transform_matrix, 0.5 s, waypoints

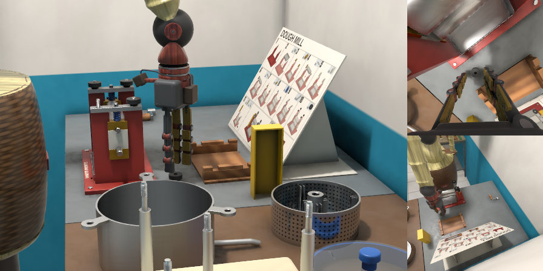R 462 -116 49, -1 0 -100, 64 76 0, 46. Camera 126 -1412 523, 28 91 -30, 95 -30 -1
matrix: -0.765 0.644 -0.007 0.462 0.644 0.765 0.001 -0.116 0.005 -0.004 -1.000 0.049; gripper: 0.046

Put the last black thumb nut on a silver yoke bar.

matrix: -0.763 0.646 -0.010 0.461 0.646 0.763 0.001 -0.114 0.008 -0.005 -1.000 0.027
